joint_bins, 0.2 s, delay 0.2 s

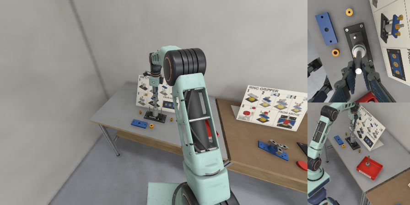R joints -16 40 -3 70 1 70 118, 607 146 232, -1 -1 -100, 97 -26 -1, 15. Torso joints 423. Base. Camera 4 138 717, 75 3 -67, 4 -100 0

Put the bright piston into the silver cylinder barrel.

128 128 128 130 128 126 128 15 128 128 128 128
